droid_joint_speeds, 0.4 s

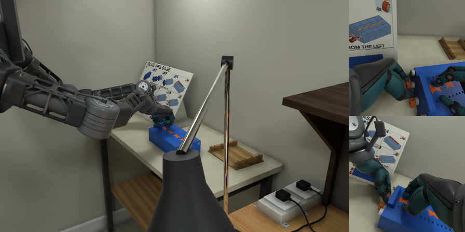R joints 65 19 -85 83 26 -47 74, 631 63 76, 15 28 -95, 96 20 21, 17, tips 15 32 123, 24 64 125, 6 64 125, -10 40 66. L joints 34 12 -15 69 42 -74 42, 647 136 28, -21 -70 -68, -87 -19 46, 14, tips 15 -26 124, 16 -64 125, 7 -45 76, -10 -40 66. Torso joints 428. Base. Camera 271 -1178 595, 29 89 -34, 95 -31 0

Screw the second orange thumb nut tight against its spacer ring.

[0.00, 0.00, 0.00, 0.00, 0.00, 0.00, 0.00, 0.79, 0.000, 0.000, 0.000, 0.000, 0.000, 0.000, 0.000, 0.000, 0.000, 0.000, 0.000, 0.000, 0.00, 0.00, 0.00, 0.00, 0.00, 0.00, 0.00, 0.84, 0.000, 0.000, 0.000, 0.000, 0.000, 0.000, -0.001, 0.001, 0.002, 0.000, 0.000, 0.000, 0.000, 0.000, 0.000, 0.000]
